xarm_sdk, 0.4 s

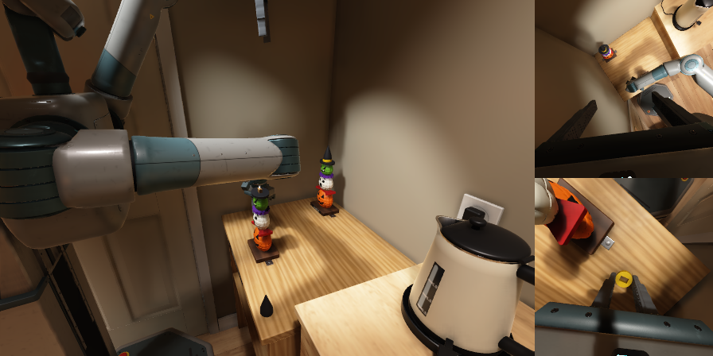R 555 154 28, 0 0 -100, -43 90 0, 37. L 613 182 713, 6 -3 -100, -48 -88 0, 128. Base. Camera 253 -659 577, 36 85 -38, 92 -40 -3
right.set_servo_cartesian([554.8, 154.3, 27.6, 180.0, 0.1, -154.4])
right.set_gripper_position(244)
left.set_servo_cartesian([612.6, 181.6, 712.7, 179.9, -4.1, -28.6])
left.set_gripper_position(850)
base.move(0.0, 0.0, 0.0)

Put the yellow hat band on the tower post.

right.set_servo_cartesian([547.8, 141.9, 147.3, 180.2, 1.1, -157.8])
right.set_gripper_position(203)
left.set_servo_cartesian([612.2, 181.3, 713.0, 180.0, -4.0, -28.6])
base.move(-0.1, 0.0, 0.0)
